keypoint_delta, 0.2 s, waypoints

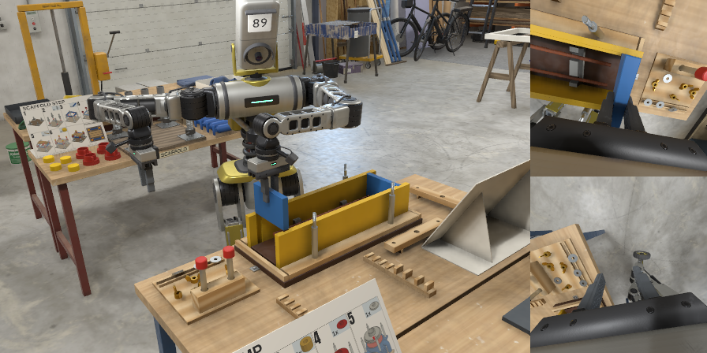R -381 575 1343, 1 100 0, -52 1 86, 50. L -14 589 1251, 0 100 0, -82 0 -57, 18. Base. Camera 1604, -2 39 92, 100 5 0

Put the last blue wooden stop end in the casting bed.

R500500501500500498500500498 L501505500514500510485500489 B500500500
